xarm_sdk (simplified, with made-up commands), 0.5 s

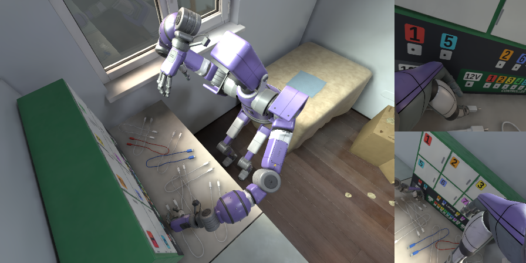R 391 -153 489, 0 0 -100, 100 0 0, 96, tips 15 -12 123, 21 106 124, 4 106 125, -13 107 122. L 724 60 48, -5 -76 -64, -100 7 0, 11, tips 14 -28 125, 15 -65 126, 6 -44 74, -10 -40 66. Base. Camera 705 313 1006, -35 -42 -84, -69 72 -7
right.set_servo_cartesian([390.7, -153.4, 489.2, 179.9, 0.0, 90.0])
right.set_gripper_position(850)
right.move_thumb(14.9, -12.0, 123.1)
right.move_index(21.1, 105.6, 124.2)
right.move_middle(3.9, 106.3, 125.3)
right.move_ring(-12.6, 106.7, 121.6)
left.set_servo_cartesian([723.9, 59.6, 47.6, 179.9, -49.9, -93.9])
left.set_gripper_position(98)
left.move_thumb(14.5, -28.4, 124.8)
left.move_index(15.1, -65.3, 125.6)
left.move_middle(6.2, -43.8, 74.2)
left.move_ring(-9.8, -40.3, 65.9)
base.move(0.0, 0.0, 0.0)

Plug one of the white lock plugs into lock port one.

right.set_servo_cartesian([390.9, -153.6, 489.1, 179.9, 0.0, 89.9])
left.set_servo_cartesian([722.0, 26.0, 21.5, 179.8, -49.9, -94.0])
left.move_thumb(14.5, -28.2, 124.8)
left.move_index(14.8, -65.9, 125.7)
left.move_middle(6.1, -43.6, 74.0)
left.move_ring(-9.8, -40.3, 66.4)
